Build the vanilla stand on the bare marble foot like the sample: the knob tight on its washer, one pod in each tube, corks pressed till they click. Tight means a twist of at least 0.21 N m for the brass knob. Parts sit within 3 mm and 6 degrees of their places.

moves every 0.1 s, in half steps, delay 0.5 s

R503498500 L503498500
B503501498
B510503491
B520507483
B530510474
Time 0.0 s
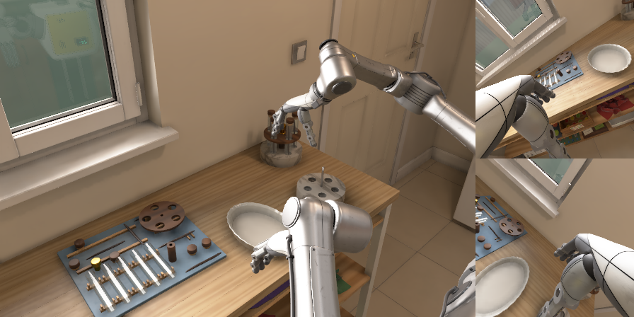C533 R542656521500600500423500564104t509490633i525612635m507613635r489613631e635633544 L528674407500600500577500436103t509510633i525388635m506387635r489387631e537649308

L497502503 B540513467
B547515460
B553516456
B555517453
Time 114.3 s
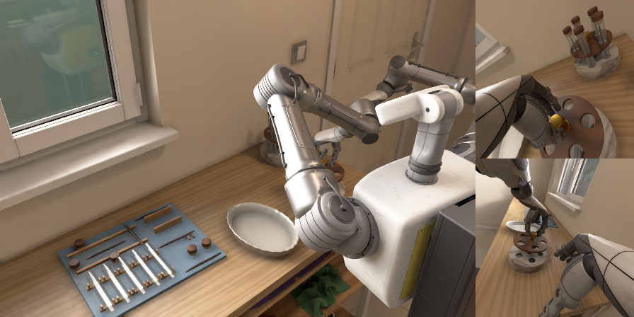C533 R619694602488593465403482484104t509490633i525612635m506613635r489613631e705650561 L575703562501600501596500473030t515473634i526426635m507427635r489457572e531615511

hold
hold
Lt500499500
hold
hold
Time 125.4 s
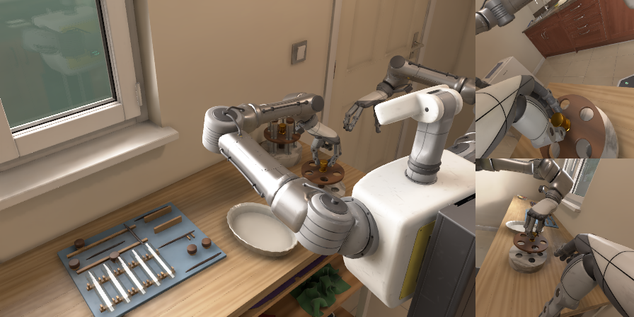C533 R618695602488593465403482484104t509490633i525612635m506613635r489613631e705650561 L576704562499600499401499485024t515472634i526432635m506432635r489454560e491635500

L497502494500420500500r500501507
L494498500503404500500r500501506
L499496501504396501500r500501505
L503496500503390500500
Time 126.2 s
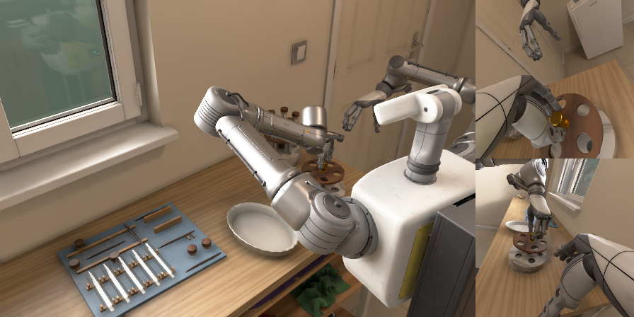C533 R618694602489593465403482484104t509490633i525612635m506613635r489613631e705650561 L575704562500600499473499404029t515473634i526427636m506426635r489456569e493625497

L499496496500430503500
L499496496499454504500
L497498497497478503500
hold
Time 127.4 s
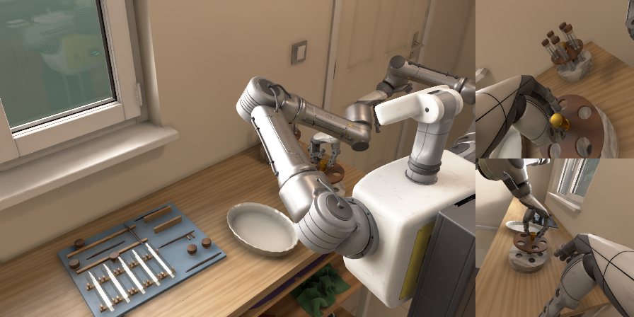C533 R618694602488593465403482484104t509490633i525612635m506613635r489613631e705650561 L575704562500600500576500434030t515473634i526427636m506426635r489456571e517624510

L499498499500518500500t500502500i500506500m500505500
L499498499500536500500i500501500m500502500
L500500497501568499500t501493499i499503499m500502499e442504476
L501500496500596497500t501487497i499505498m500503498r500500497
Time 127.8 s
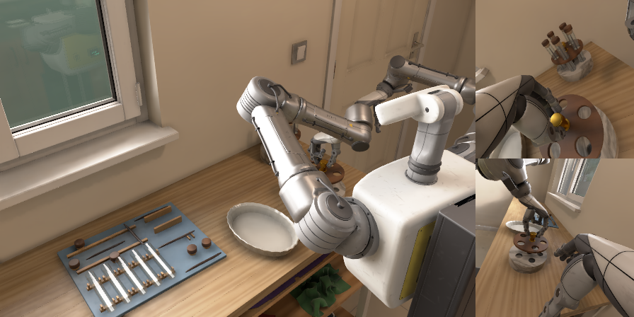C533 R619694602488593465403482484104t509490633i525612635m506613635r489613631e705650561 L576704562500600500575500434023t515470634i526431636m506431635r489456571e518624510

L500498494499614499500t502483496i499507498m500506497e402518454
L499498496501620499500t501485496i499507497r500500497
L499498496501622499500t501487496r500500497e420512450
L499498496500618497500t501487496r500500497
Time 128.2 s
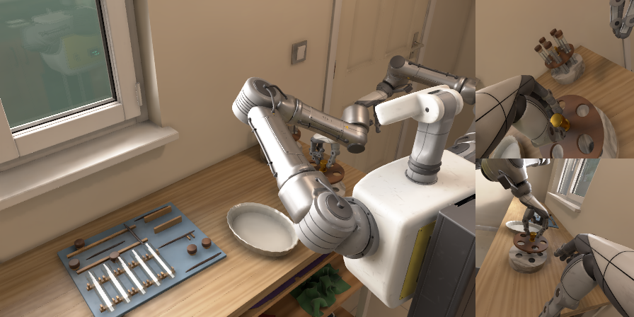C533 R618695602488593465403482484104t509490633i525612635m506613635r489613631e705650561 L576704562500600500556500417022t515472634i526434636m506433636r489456571e511624508

L500498497500598497500t500488497r500500497e481470473
L501498496500576497500t500488497i498509497r500499497e514444486
L501498496500564497500t500488497r500499497
L503498497500560497500t500488497r500499497e523476505
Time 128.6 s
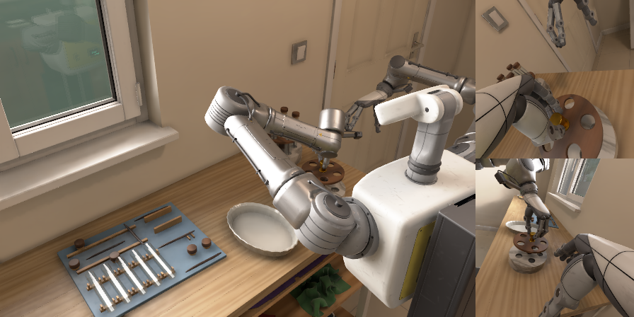C533 R618694602488593465403482484104t509490633i525612635m506613635r489613631e705650561 L576704562499600500477499403019t515469634i526434635m506433635r489456567e494626498

L501496499501562499500t500487497e482560516
L501498496500568500500t500487497i499508498r500499498e459630524
L497498497500572500500t500485496i499505499e466654529
L497498497499580499500t500485496r500499499
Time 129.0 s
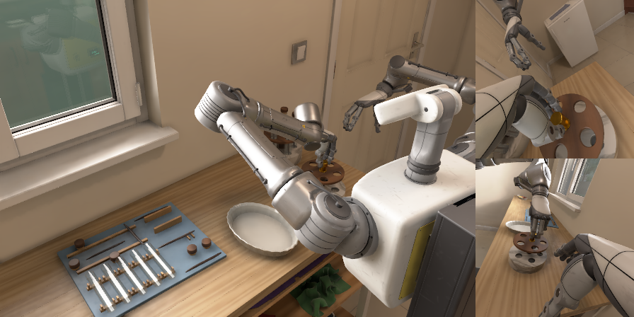C533 R618695602488593465403482484104t509490633i525612635m506613635r489613631e705650561 L576704562499600500426499432019t515469634i526433635m506434635r489455563e494616494

L499498496497592500500t500486496i499507498m500504498
L501498493499586501500t500487496i499509497
L500500492499568501500t500487497i499510497m500503499
L499500493500540500500t500486496
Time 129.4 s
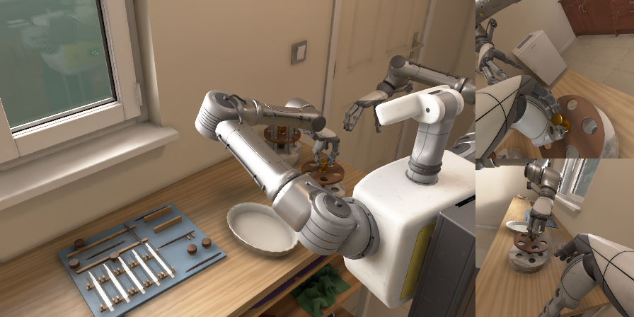C533 R618695602488593465403482484104t509490633i525612635m506613635r489613631e705650561 L576704562500600501402500478019t515469634i526433635m506434634r489454560e489634498

L499500496499518501500t500486496
Lt500486496i499507498
Lt499486496
Lt499487497
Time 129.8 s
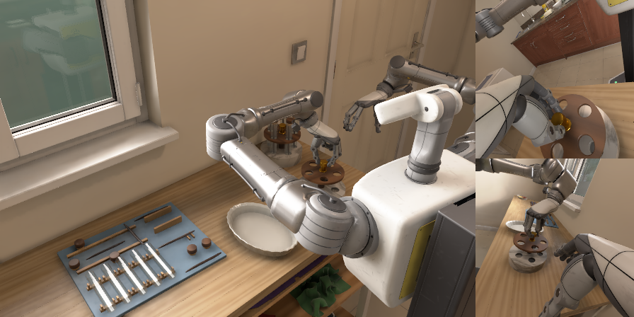C533 R619695602488593465403482484104t509490633i525612635m506613635r489613631e705650561 L576704562500600501404500527019t515470634i526434635m506435634r489454560e496649505

L499500496500498500500t500494499i499504499m500501500
L499500496500492500500t500501500i499500500m500499500
L499500496500470500500i500499500e482488487
L499500496500444500500i500499500m500499500
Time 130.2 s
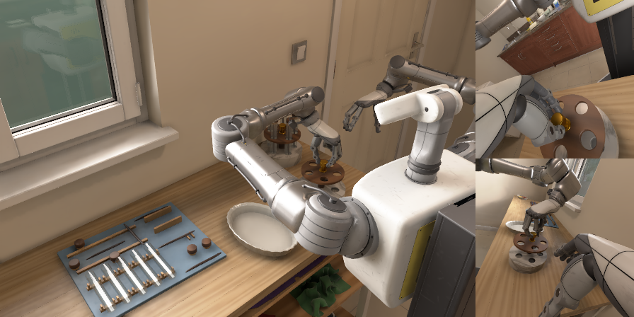C533 R618695602488593465403482484104t509490633i525612635m506613635r489613631e705650561 L576704562500600500406500534019t515469634i526434635m506435634r489454560e498650507

L497498497500418500500t500500499i500499500m500499500
L497498497501402501500t500501500i500498500m500498500e463422458
L499498499501402501500t500503500i500497500m500497500e487386462
L500496497501412499500t500502500i500497500m500497500
L499496496501424499500t500500499e504442482
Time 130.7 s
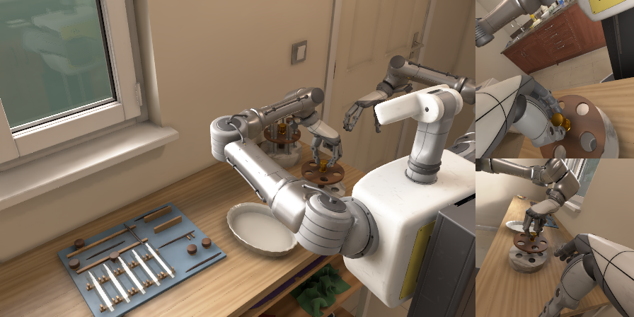C533 R619695602488593465403482484104t509490633i525612635m506613635r489613631e705650561 L576704562500600500401500515022t515472634i526432635m506433634r489454560e494647504

L500498494503438497500t500499500i500497500m500497500r500502505
L499500496503452497500
L500498497501472499500t500499501m501498501r500501507
L500498497r500501506
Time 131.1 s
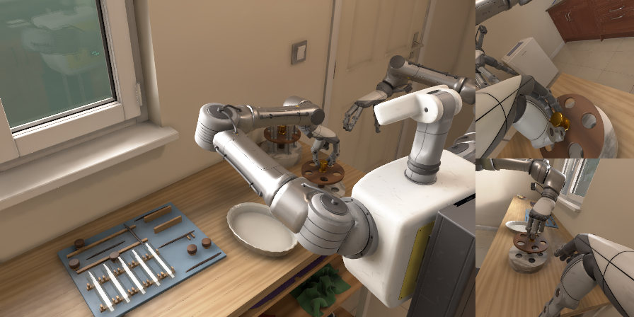C533 R619694601488593465403482484104t509490633i525612635m506613635r489613631e705650561 L576704562499600499413499451028t515474634i526429636m506430635r489454560e490627496

Lr500501505
Lr500501503
Lt500498500i500502500m500502500r500500502
Lt501495500i500505500m500505500
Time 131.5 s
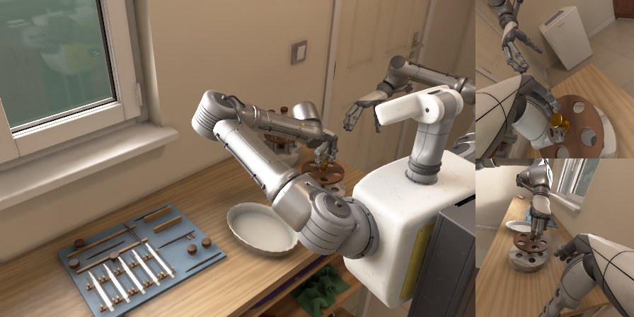C533 R618694602488593465403482484104t509490633i525612635m506613635r489613631e705650561 L576704562500600500434500425029t515473634i526427636m506427635r489456564e488627495

Lt501495500i500506500m500505500
Lt500499500i500506500m500506500
Li500506500m500506500
Lt501493498i499503499m500503498
